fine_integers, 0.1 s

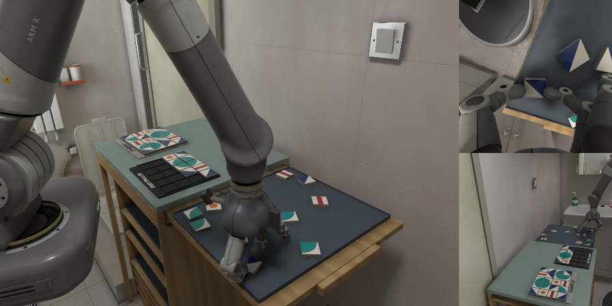R 454 -33 845, 2 2 -100, 74 67 3, 32, tips 0 -30 158, 30 119 162, 0 25 160, -30 117 163. Base. Camera 285 -550 1341, 23 88 -41, 96 -27 -3
45378,-3250,84529,12625,28660,463,3204,0,-2991,15763,3034,11879,16191,0,2543,15967,-3034,11733,16346,0,0,0

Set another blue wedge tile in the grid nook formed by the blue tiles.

45381,-2783,86639,12428,28738,470,1698,0,-2825,15734,3034,11395,16529,0,2283,15896,-3034,11896,16203,5,1,-2
